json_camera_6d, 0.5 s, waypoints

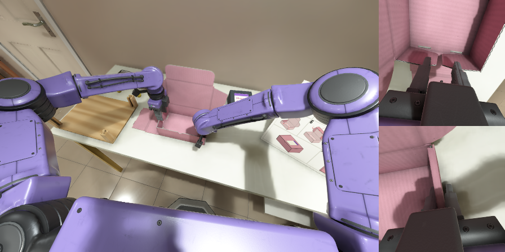R 95 7 709, 19 10 98, 96 17 -20, 16. L -135 -59 687, 0 57 82, -27 79 -55, 41. Base. Head 7 56. Camera 618, 0 -56 -83
{"right": {"position": [0.095, 0.007, 0.709], "rotation": [0.184, -0.981, 0.061, 0.965, 0.169, -0.201], "gripper": 0.016}, "left": {"position": [-0.135, -0.059, 0.687], "rotation": [0.964, 0.221, -0.151, -0.268, 0.793, -0.548], "gripper": 0.041}, "base": [0.000, 0.000, 0.000], "head": [0.125, 0.984]}

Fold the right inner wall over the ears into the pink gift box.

{"right": {"position": [0.098, 0.015, 0.724], "rotation": [0.173, -0.983, 0.062, 0.960, 0.154, -0.232], "gripper": 0.012}, "left": {"position": [-0.136, -0.051, 0.697], "rotation": [0.964, 0.218, -0.152, -0.266, 0.784, -0.562], "gripper": 0.042}, "base": [0.000, 0.000, 0.001], "head": [0.122, 0.982]}
